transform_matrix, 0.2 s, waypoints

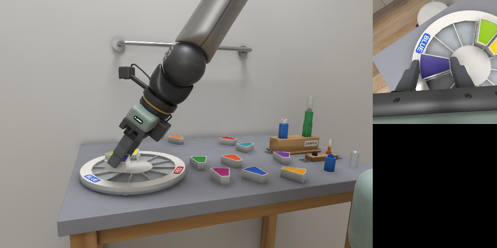R 447 424 844, 28 49 -82, 87 -50 0, 50. Camera -70 452 1009, 94 -30 -19, -30 -95 2
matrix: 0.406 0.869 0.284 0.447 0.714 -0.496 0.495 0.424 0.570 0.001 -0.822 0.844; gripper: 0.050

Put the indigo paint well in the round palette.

matrix: 0.407 0.868 0.285 0.446 0.713 -0.497 0.495 0.424 0.571 0.001 -0.821 0.843; gripper: 0.040
